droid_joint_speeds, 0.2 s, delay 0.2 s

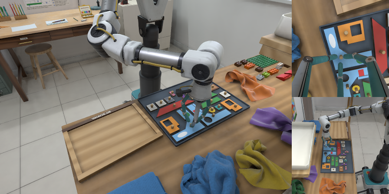R joints 57 34 -57 74 -121 92 76, 602 -178 763, 0 0 -100, -71 71 0, 21, tips 0 -17 199, 14 8 200, -14 9 200. Torso joints 349. Base. Camera 912 -582 1288, -66 39 -64, 52 86 -1

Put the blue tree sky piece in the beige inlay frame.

[-0.01, 0.00, 0.00, 0.01, 0.00, -0.01, 0.01, 0.96, 0.000, 0.018, 0.000, 0.000, 0.003, 0.000, 0.009, -0.006, 0.000, 0.000, 0.000, 0.000, 0.00]
